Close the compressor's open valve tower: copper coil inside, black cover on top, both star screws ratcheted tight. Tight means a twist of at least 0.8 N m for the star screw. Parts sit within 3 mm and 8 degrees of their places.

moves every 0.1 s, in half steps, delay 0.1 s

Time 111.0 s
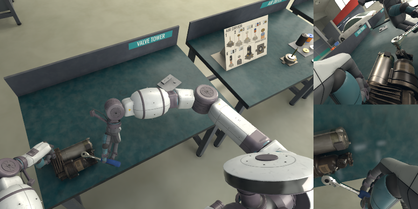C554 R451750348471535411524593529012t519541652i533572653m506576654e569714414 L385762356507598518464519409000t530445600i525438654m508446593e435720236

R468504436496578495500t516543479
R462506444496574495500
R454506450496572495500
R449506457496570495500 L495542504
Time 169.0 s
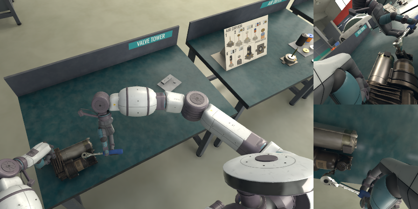C554 R452752359511535407511592536012t520541652i533571653m508577654e556713403 L385762355507598518464520409000t530445600i525437654m508446593e435720236

R497506430499580498500
R486502429497580497500 L497540503
R474504431497580497500 L497542503
R465504438497578497500
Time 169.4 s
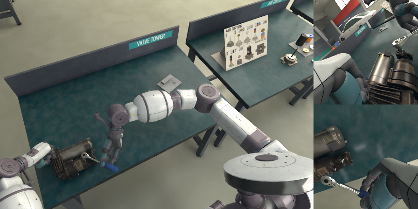C554 R450752344459535416528593525012t520541652i533571653m508576654e572714416 L385762355507598518464519409000t530445600i525437654m508446593e435720236

R458506446497572497500e488444492
R455506454497568497500
R449506459497568497500
R444506466497568497500
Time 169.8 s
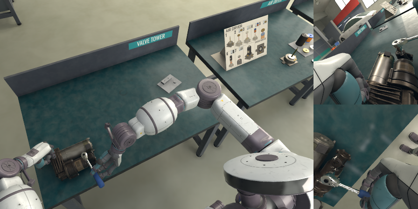C554 R441752333422535448537593506012t520541652i533571653m508576654e571704415 L385762355507598518464519409000t530445600i525437654m508446593e435719236

R440506471497566497500e436468444
R439506480497564497500e433520444
R441508488497560497500e435532442
R458508496499540498500e455516457
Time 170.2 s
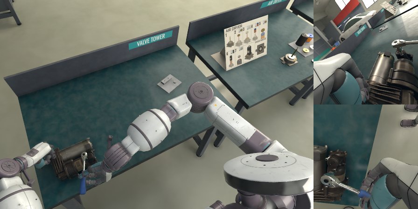C554 R429752329407535490536593488012t520541652i533572653m508576654e558697404 L385762355507598518464520409000t530445600i525437654m508446593e435719236

R495508504499500498500e505512506 Li499493501
R533506515497462500500e544522547
R552506525497440500500e569536568 L497542505i499494501
R553506534496432498500e572546565 Li499494501
